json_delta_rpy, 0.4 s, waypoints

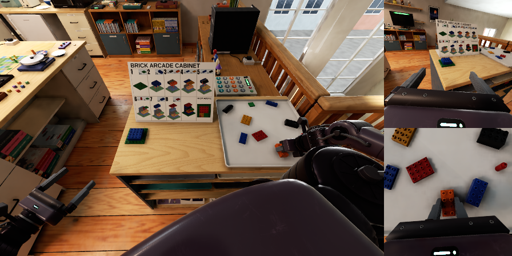R 205 -574 26, 33 -17 -93, -46 -89 0, 30. L 461 199 130, 60 -78 -19, -79 -61 0, 110. Base. Head -31 51. Camera 117 -39 612, 54 -32 -78, -51 -86 0

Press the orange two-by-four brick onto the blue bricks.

{"right": {"position": {"x": 15.3, "y": 25.8, "z": 40.0}, "rotation": {"roll": -0.1, "pitch": -0.2, "yaw": 0.0}, "grip": 0.00}, "left": {"position": {"x": -0.1, "y": 0.4, "z": -0.1}, "rotation": {"roll": 0.1, "pitch": 0.3, "yaw": 0.2}}, "base": {"forward": -0.2, "left": -0.2, "turn_left": 0.0}, "head": {"pan": 0.8, "tilt": 0.0}}
